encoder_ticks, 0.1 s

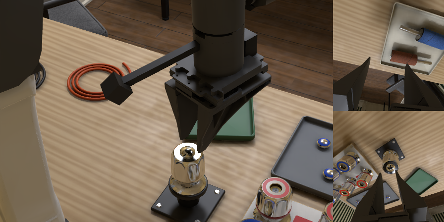R joints -15 2 102 75 91 -1, 290 -367 123, 1 -3 -100, 25 97 -2, 29. L joints -1 25 76 79 88 8, 398 293 111, -1 -4 -100, -15 99 -3, 75. Camera -114 -640 594, 60 46 -66, 58 -81 -4
1877,2066,3214,2902,3088,2041,29,2039,2335,2915,2949,3049,2137,75

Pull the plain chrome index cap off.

1877,2066,3239,2878,3079,2041,29,2039,2335,2915,2949,3049,2137,75
